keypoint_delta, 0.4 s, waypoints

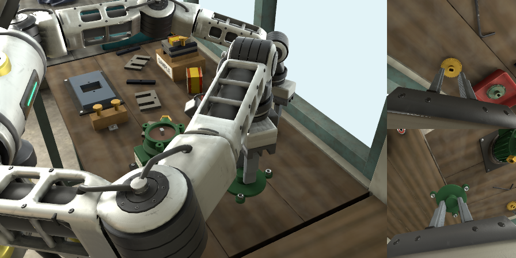R 75 477 510, 0 100 0, -29 0 96, 29. L 179 631 865, 0 100 0, -82 0 57, 34. Base. Camera 679, -2 60 80, 100 3 0

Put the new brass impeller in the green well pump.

R500499500491500528508500472 L501526500500500499500500499
